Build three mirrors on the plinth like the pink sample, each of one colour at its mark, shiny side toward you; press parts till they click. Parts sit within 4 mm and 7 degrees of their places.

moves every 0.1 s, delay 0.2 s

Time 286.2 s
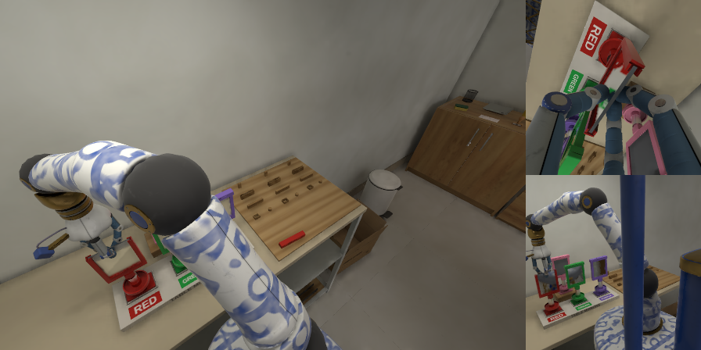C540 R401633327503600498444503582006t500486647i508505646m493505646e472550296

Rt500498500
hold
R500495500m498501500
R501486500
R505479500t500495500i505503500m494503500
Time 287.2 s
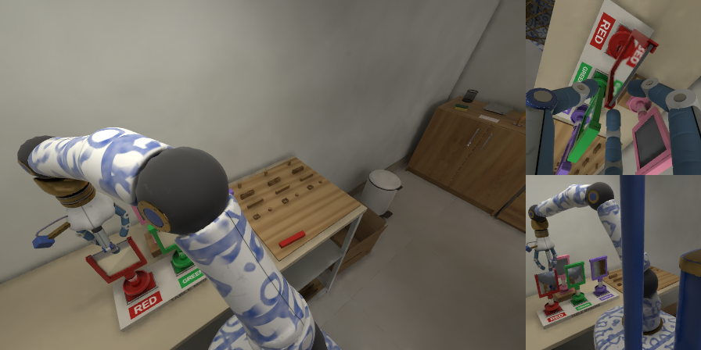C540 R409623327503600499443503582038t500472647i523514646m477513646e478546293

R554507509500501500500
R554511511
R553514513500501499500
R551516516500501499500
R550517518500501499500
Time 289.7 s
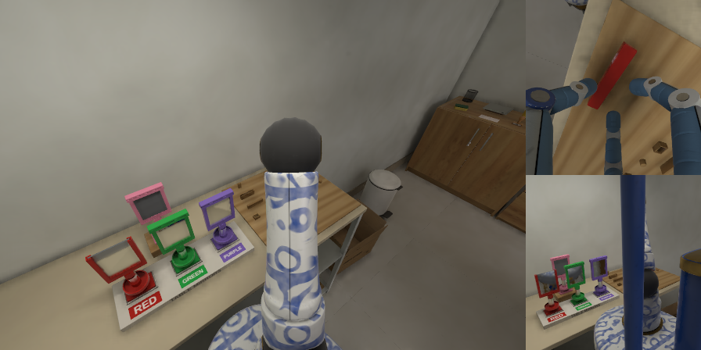C540 R526676373500600499450500586041t500471647i524514647m475514647e511552321

R499500500
hold
hold
R500505501500501500500
R501511502
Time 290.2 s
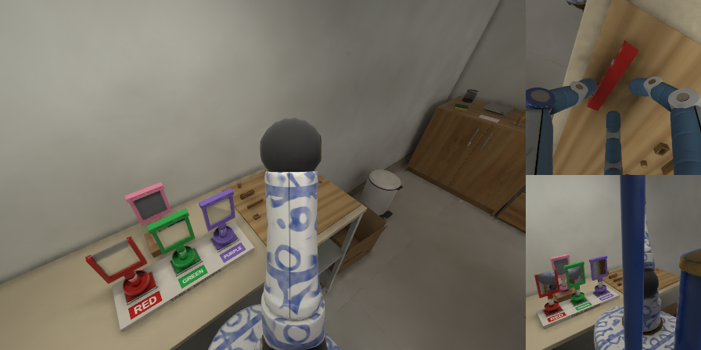C540 R526676373500600500450500586041t500471647i524514647m475514647e511552322

R501516502
R500518501
R500515500
R500511500
R500507499
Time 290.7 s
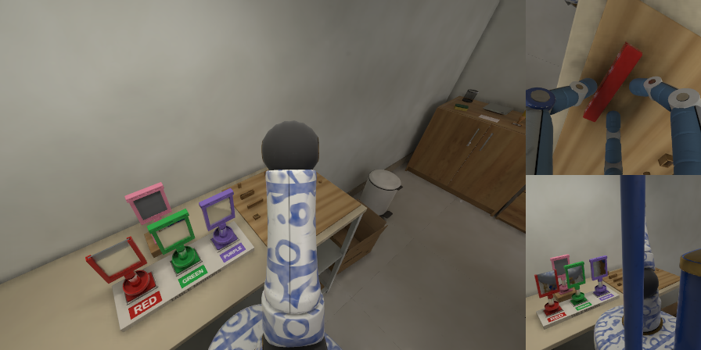C540 R526683374500600500450500587041t500471647i525514647m475514647e511555326

R500504500
R500502500
hold
hold
Rt500503500i498499500m502499500
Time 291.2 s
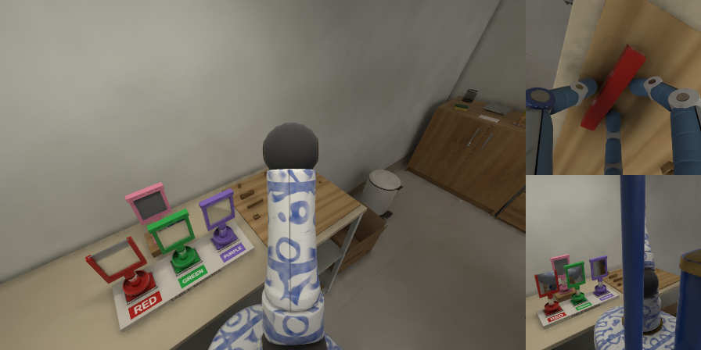C540 R526686373500600500450500587041t500471647i524514647m475514647e512557329

Rt500509500i493496500m507496500
Rt500512500i490494500m510494500
Rt500512500i490494500m510494500
Rt500502499i498498499m502498499
Rt500505496i496496496m504496496
R500499500t500506495i495495495m505495495
R500491500t500510496i493494496m507494496
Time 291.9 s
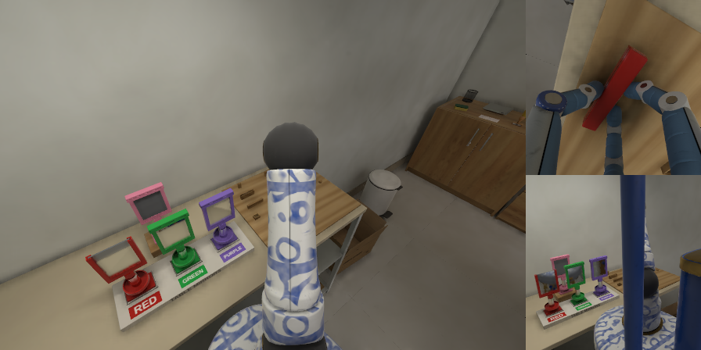C540 R526686373500600500450500587025t500479648i517511648m483511648e512557329

R499483499t500509498i494495498m506495498
R493475497
R487470495
R477466492499500500500
R469464490
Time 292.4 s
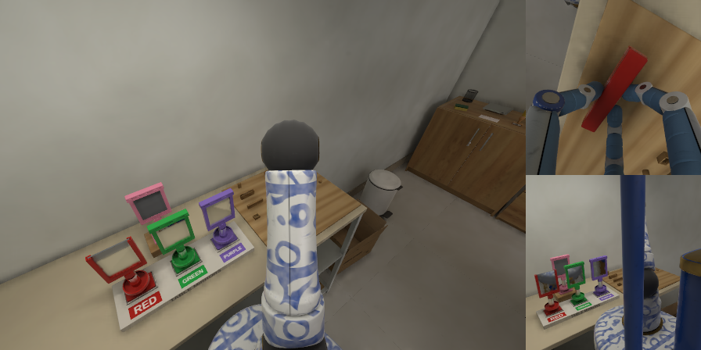C540 R525680373500600500450500587021t500479647i514510645m486511645e510553324

R464464488499499500500
R462466487
R460468486499499500500
R459469486
R458470485499499500500
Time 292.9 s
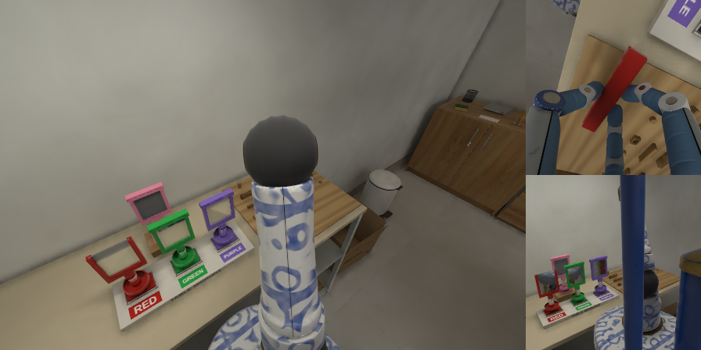C540 R509661367500600500450500586021t500479647i513510645m486510645e505544307

R458471485
R458472486499499500500
R457473486
R455474485499499501500
R455475485499499501500
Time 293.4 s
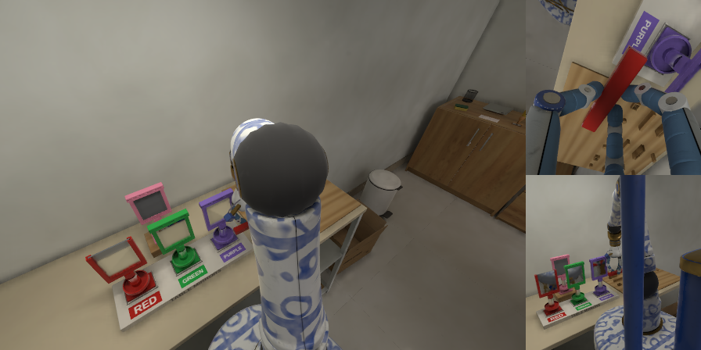C540 R486644359501600499448501586021t500479647i513510645m486510645e504539293

R455476485499498500500
R455477484
R455478484
R454479484499499501500
R453480484
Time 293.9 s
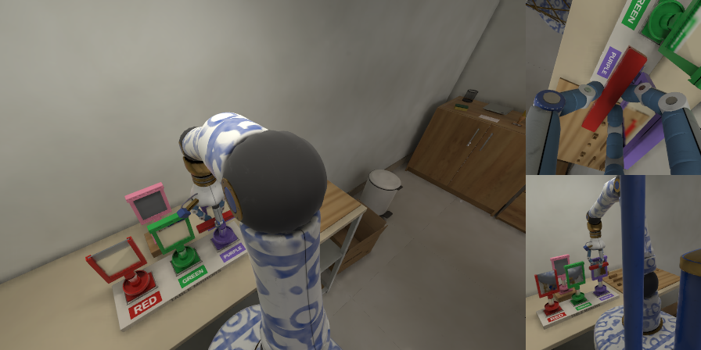C540 R462631351502600499446502584021t500479647i513510645m486510645e502538288

R453481484499499500500
R453483484499499500500
R452484484499499501500
R452486483499499501500
R452489483499499500500
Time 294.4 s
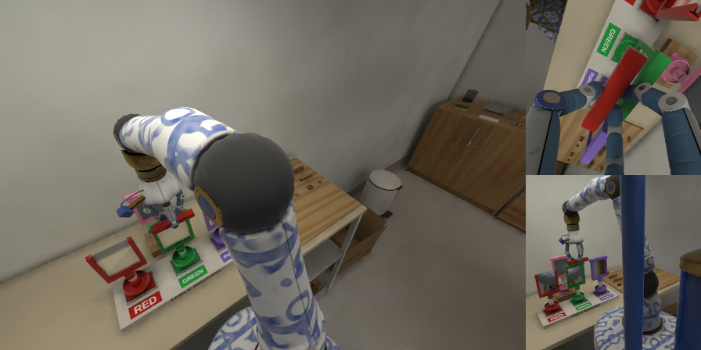C540 R437620342502600497445503583021t500479647i513510645m486510645e494540290

R453494484500498500500
R455499485
R463506487500499501500t500509496m504494497
R472513491
R484515495
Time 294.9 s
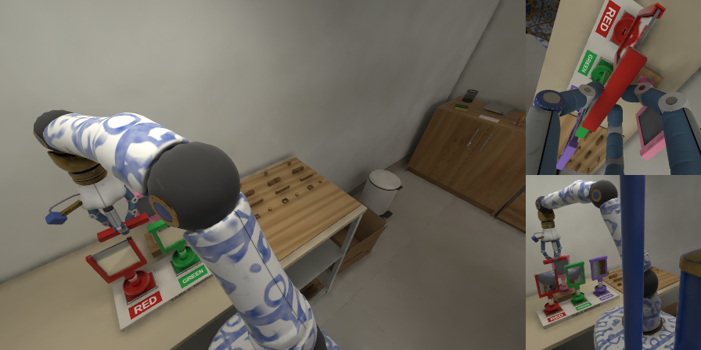C540 R411615333503600497443504582021t500479647i513510645m486510645e480546294

R493514498
R498508499
hold
hold
hold
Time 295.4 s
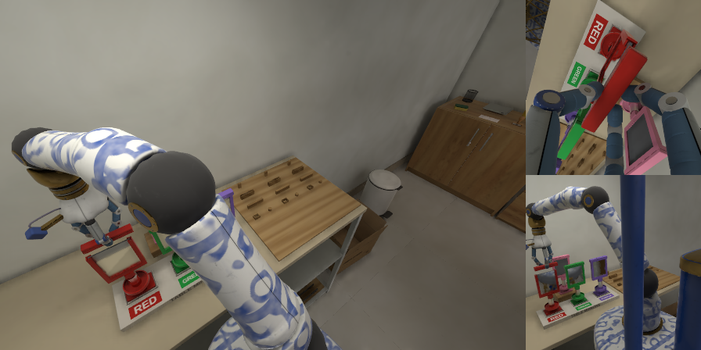C540 R402622330502600497442504582020t500479647i513510645m486510645e473549296

R499503497497499500500
R497507494496499499500
R497509495497499499500
R498508496498500499500
R500506498
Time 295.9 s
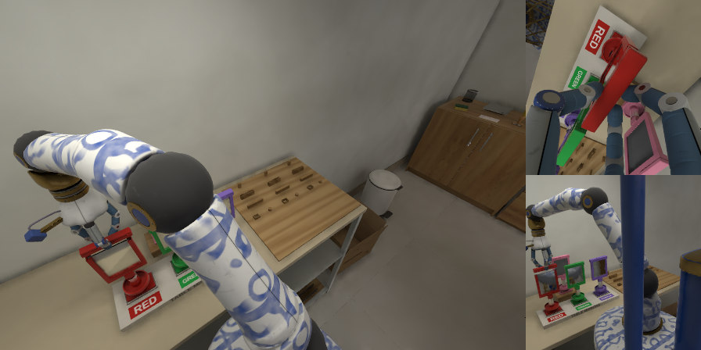C540 R401624328503600493442508581020t500479647i513510645m486510645e472550297

R500505500
R500505500
R501505500
R500505500
R500505500
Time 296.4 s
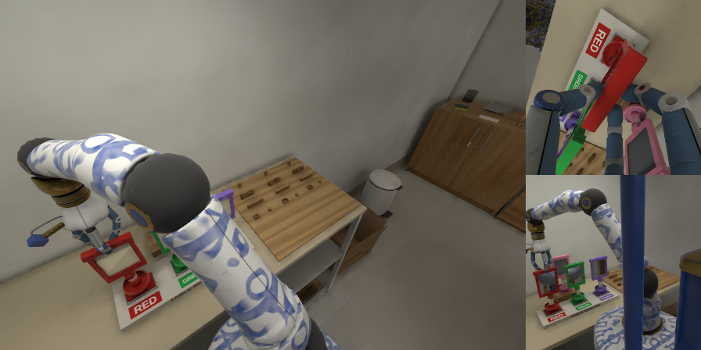C540 R401627328504600492442509581020t500479647i513510645m486510645e471551297

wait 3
Rt500508497m504495498
Rt500505498i499497499m501497499
Rt500498499i505501501m495501501
Rt500494499i510503501m490503501
R500501500t500494499i510503501m490503501
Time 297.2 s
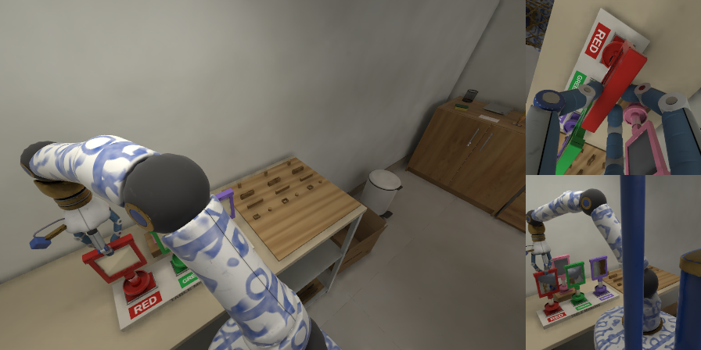C540 R401629328504600492442509581021t500479647i514510645m486510645e471551297

Ri508503501m492503501
Ri503501500m497501500
Rm499500500
R500498500
R500494500
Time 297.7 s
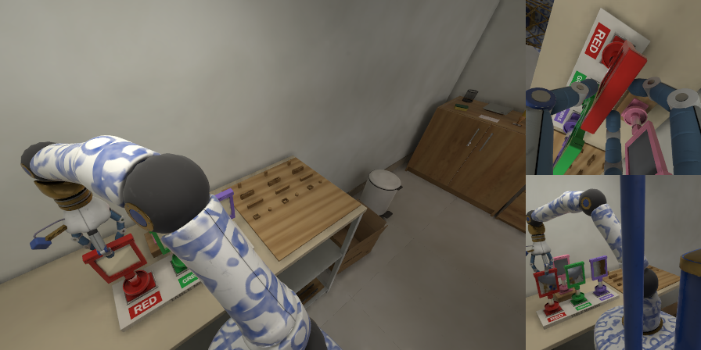C540 R401629328504600492442509581039t500472646i524514646m476514646e471551297

R501490500
R501488499
R502488498501500501500
R504491495502500501500
R506495492504500502500
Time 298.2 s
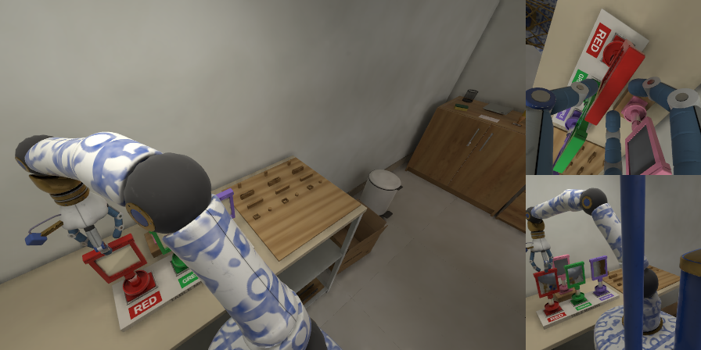C540 R401625327503600492442508581039t500472646i524513646m476513646e472551297

R506500492504500502500
R506502493503500502500
R504504496502500501500
R502505498
R500506500
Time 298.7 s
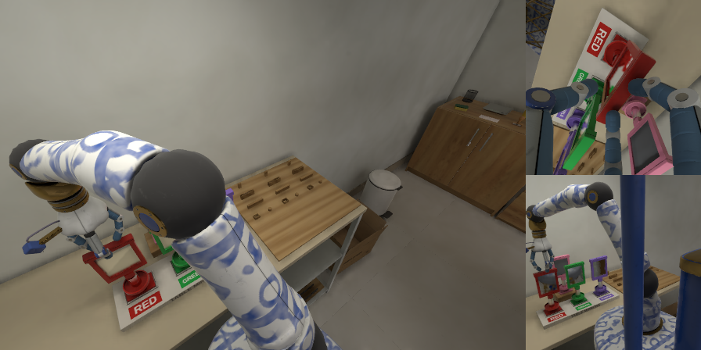C540 R404624324500600498442501581039t500472646i524513646m476513646e477546292

R499507500
R500510500500500500500i500501501m500501501
R500512500
R500515500m501502502
R499516500i500502502
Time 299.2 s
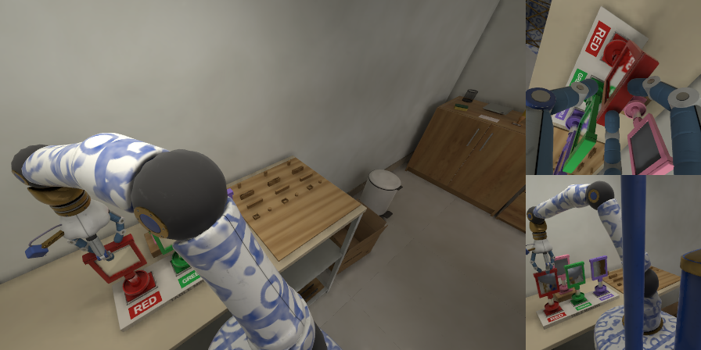C540 R404626324499600500442500581038t500472646i524512645m476512645e477546292

Rm501503503
Ri499503503
Rm501504504
Ri499504503
R499515500i499504503m501505504
R499508500m500505504
R499500499i499505503
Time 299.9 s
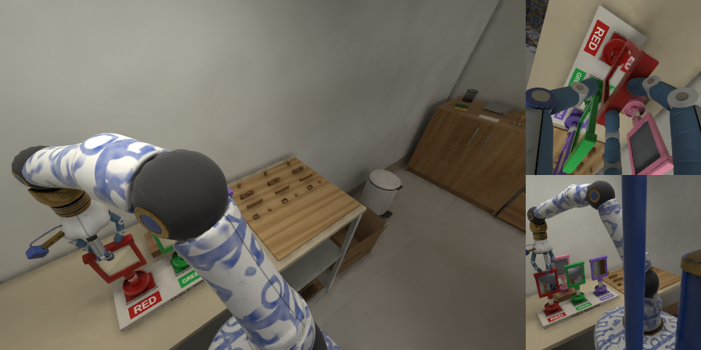C540 R404626324498600501442498581038t500472646i524512646m476512645e477546292

R499494500m500505503
R500489499t500498500i502504501m497505502
R503482497t500492500i507502499m493504499
R505478493t500487500i512504498m488504497
R509479488t500484500i515506498m485505497
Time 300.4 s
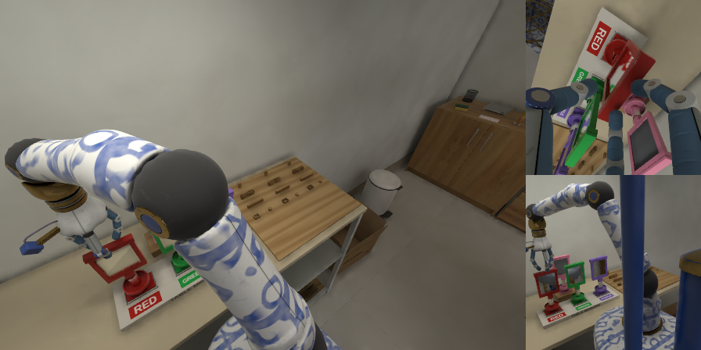C540 R405622324500600499442501581043t500471646i524517649m475518649e478546291

R513482483t500483501i517508499m484507499
R518487475t500488500
R521491470t500493500
R523495467
R524498466
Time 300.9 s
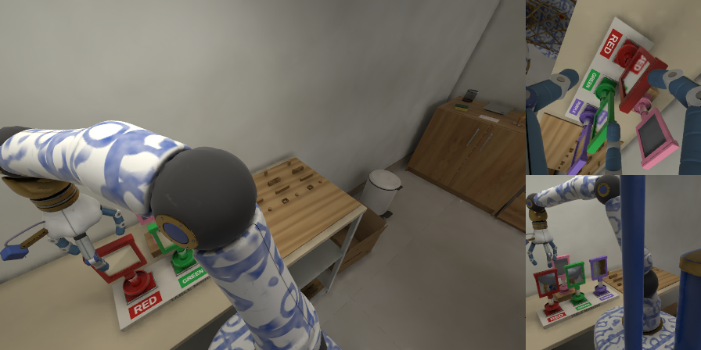C540 R411612314499600499442500581085t500449647i544525647m457525647e486541286

R522501468
R520502471
R517502476
R514502480
R510502485
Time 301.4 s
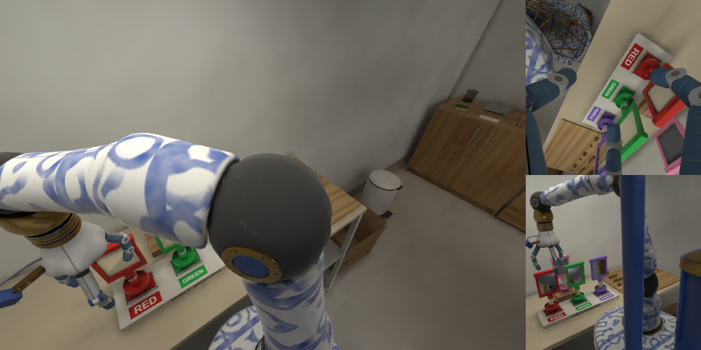C540 R423612297499600499442500581088t500448647i545526647m455526647e501537277

R507501490
R504501495
hold
hold
hold
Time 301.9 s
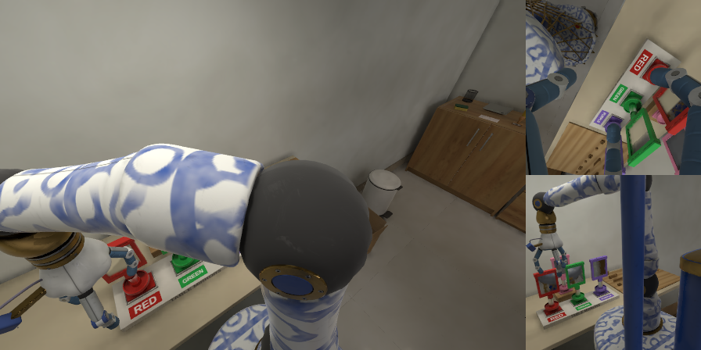C540 R428613291500600499442501581088t500448647i545526647m455526647e506536274

hold
hold
hold
hold
hold
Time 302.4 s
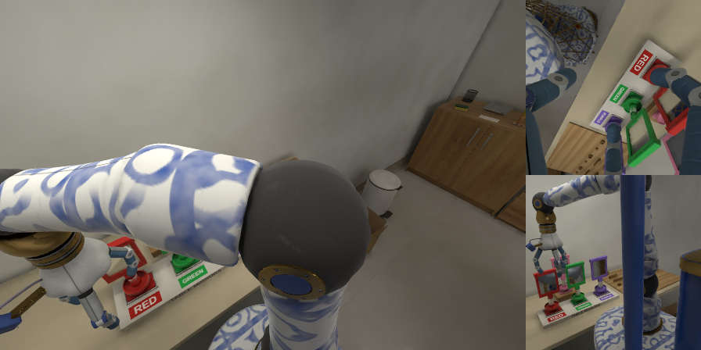C540 R427613291500600499442501581088t500448647i545526647m455526647e506536274

hold
hold
hold
hold
hold
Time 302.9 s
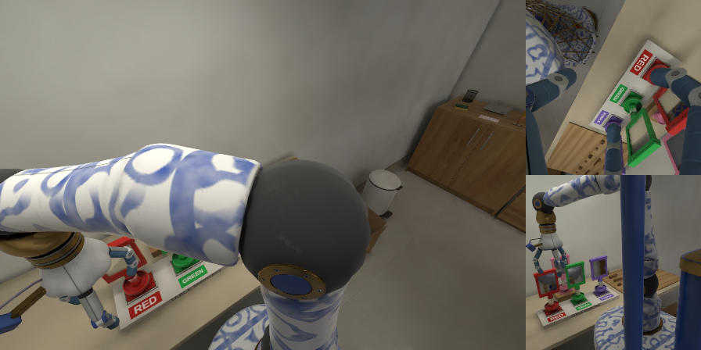C540 R427613291500600499442501581088t500448647i545526647m455526647e506536274

done
